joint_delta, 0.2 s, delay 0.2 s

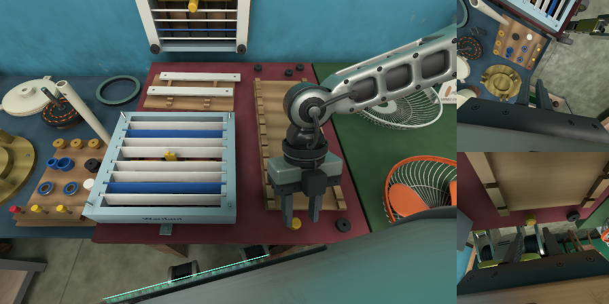R joints 94 50 -121 133 -72 73 76, 178 -172 53, -56 3 -82, -5 -100 0, 40. L joints 112 77 -84 115 -73 113 -49, 340 349 277, 0 0 -100, -100 0 0, 13. Torso joints 362. Base. Head -13 57. Camera 108 -16 441, 52 -12 -84, -23 -97 0

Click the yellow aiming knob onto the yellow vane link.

R461478482473457477498500
